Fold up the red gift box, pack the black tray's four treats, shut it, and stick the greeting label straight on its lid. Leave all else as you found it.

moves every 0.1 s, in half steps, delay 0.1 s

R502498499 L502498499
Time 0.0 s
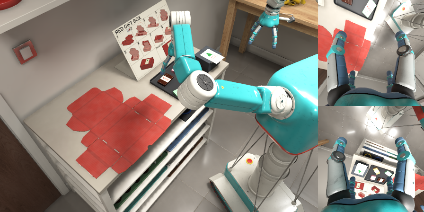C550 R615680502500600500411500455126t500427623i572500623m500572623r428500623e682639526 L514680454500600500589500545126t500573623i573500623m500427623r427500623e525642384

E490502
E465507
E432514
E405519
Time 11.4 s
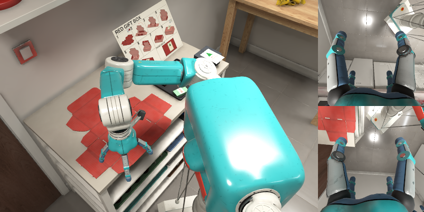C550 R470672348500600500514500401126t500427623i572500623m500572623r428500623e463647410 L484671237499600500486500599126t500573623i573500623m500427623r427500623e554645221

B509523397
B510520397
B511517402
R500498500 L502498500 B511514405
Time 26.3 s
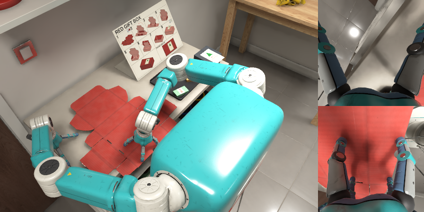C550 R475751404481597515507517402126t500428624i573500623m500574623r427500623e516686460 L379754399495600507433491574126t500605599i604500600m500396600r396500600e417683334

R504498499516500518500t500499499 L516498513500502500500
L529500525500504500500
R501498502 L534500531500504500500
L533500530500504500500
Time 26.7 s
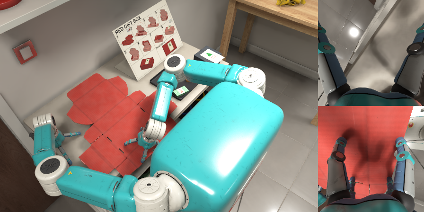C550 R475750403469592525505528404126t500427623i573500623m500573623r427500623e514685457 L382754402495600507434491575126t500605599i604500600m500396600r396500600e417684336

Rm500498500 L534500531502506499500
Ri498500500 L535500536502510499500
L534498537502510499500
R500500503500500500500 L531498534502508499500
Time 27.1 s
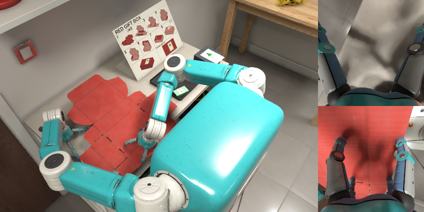C550 R475750403469592525505528404126t500427623i573500623m500573623r427500623e514685457 L389755409496600508438491578126t500605599i604500600m500396600r396500600e419684340

R498502504491500489500 L520496520
R495504507482502479500m500498501 L507496505502502499500
R494504505478500474500 L502494499
R494502505477500473500 L505492496503500497500
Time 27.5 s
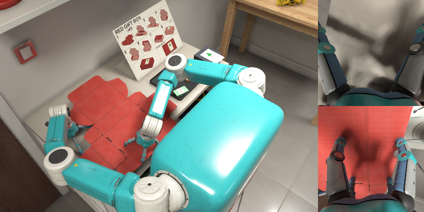C550 R475751404477596519506521402126t500427623i572500623m500573623r427500623e515686459 L393755414497600509441491581126t500605599i604500600m500396600r396500600e420685344

R495504504477500473500 L507486496503502495500r498500497
R495506504478500474500t500501501i499500501 L507486496505504493500
R497510503482500479500m500499501 L504488499r497500496
R498516501487498485500t500502501m500500501 L504492499502502496500
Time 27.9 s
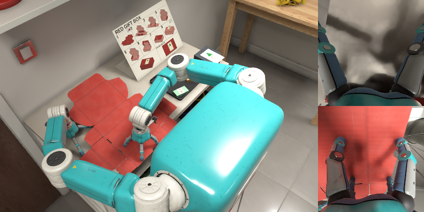C550 R474751404496600502508502400126t500426622i572500623m500572623r426500623e518688462 L394753414500599511442491581126t500605599i604500600m500396600r398500602e419684341

R501516502492498491500i501500500m500501500 L510490497502502493500r494500493
Rt500504502r502500501 L516486491502500487500r493500491
Rr503500501 L521484488503504485500m500496495r492500489
Rt500505502 L527482488500508484500m500493492r491500489
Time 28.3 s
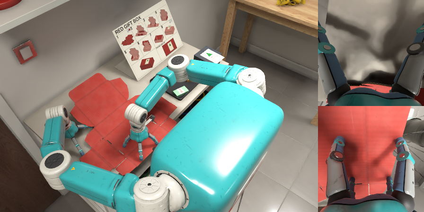C550 R474752404501600498508498400126t500425622i573500623m500572624r426500623e518689462 L396752413505599512443492582126t500605599i604500600m500400604r399500604e419684340

Rt500506502 L532482486496508485500m500492490r490500487
L536484480495504488500m500490487r489500485
Rt500507502r503500501 L533484474496500495500m500497496r490500486
L537486469497498500500m500499499r491500487
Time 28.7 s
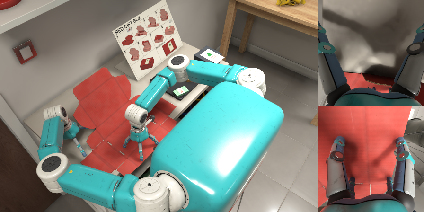C550 R474752404502600498509498400126t500425622i573500623m500573624r427500623e518689461 L401749409514599510446499584126t500605599i604500600m500395599r397500601e417683337

Rt500507503 L541488465497494503500r492500488
Rr503500502 L543492461494492505500
Rt500508503 L541492462491496511500
Rt500508503 L534492472489502515500
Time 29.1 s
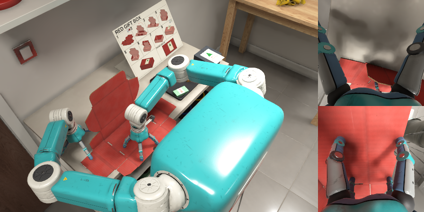C550 R474752404502600498509498400126t500425622i573500623m500573623r426500622e518689461 L409746403511599508441500581126t500605599i604500600m500396601r395500599e415680328

Rr504500502 L506500492498504504500
Rt500509504 L476510515506502492500
L461512531508504488500r492500488
L457510539505510490500
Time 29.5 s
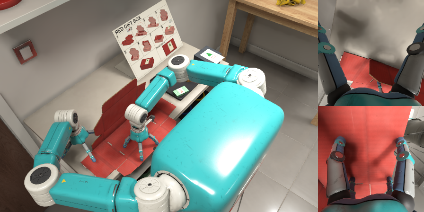C550 R474752404502600498509498400126t500426622i573500623m500573623r427500623e518689461 L411746400508599507441499581126t500605599i604500600m500396600r395500599e414679327

Rt500509503 L457510539503510495500
Rt500510503 L462512535504504499500
L466514528505500506500
R501508502 L471512522506498510500
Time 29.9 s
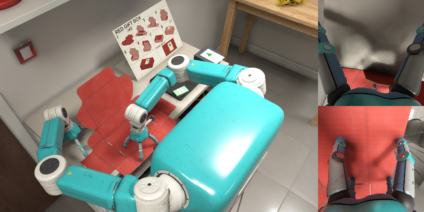C550 R474752405502600498509498400126t500426623i573500623m500573623r427500623e518689461 L402749409515598510445500584126t500605599i604500600m500396600r395500599e417683337

R501496502t500510503r505500501 L483506511505498509500r492500487
R503482503 L493502504501498504500r493500490
R506474513500500500500 L499498498r497500496
R509470523505500506500t500499500r498500500 Lr499500498
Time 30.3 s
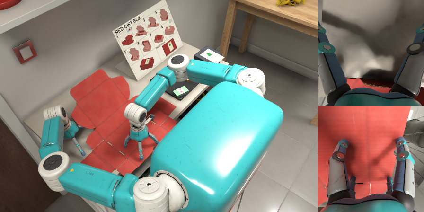C550 R474751405503600497509497400126t500434625i573500623m500573623r431500624e518689462 L397751412510599513444495583126t500605599i604500600m500396600r395500599e418684339

R507480518t500493498r496500499 Lr499500498
Rt500492498
R500496500500500500500t500495498
hold
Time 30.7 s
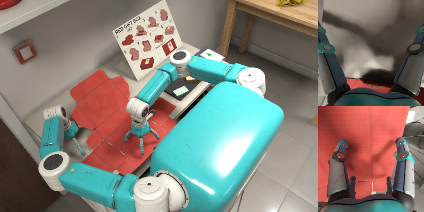C550 R475747409500600500509500400126t500430624i573500623m500573623r428500624e519686465 L397751412509599513444495583126t500605599i604500600m500396600r397500601e418684339

R504498502500502500500t500503500i495500500m500496500r504500500 Lr497500497
R510498518500516500500t500511500i488500500m500488500r512500500
R517498538500530500500t500511500 Lr497500496
R522498547500536500500t500509499i490500499m500490499r510500499
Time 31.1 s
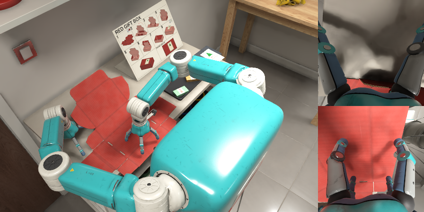C550 R476747410500600500504500400122t500432624i567500624m500567624r433500624e521686467 L397751412509599513444495583126t500605599i604500600m500396600r396500601e418684339

R522496547500538500500t500506499i497500499m500497499r503500499 Lr498500497
R520496546501538502500i496500500m500497500r503500500 Lr497500496
R520498546500536500500t500503501i488500501m500488501r512500501e531494531
R520498546500536500500t500497500i498500500m500498500r502500500e534494531 Lr496500495
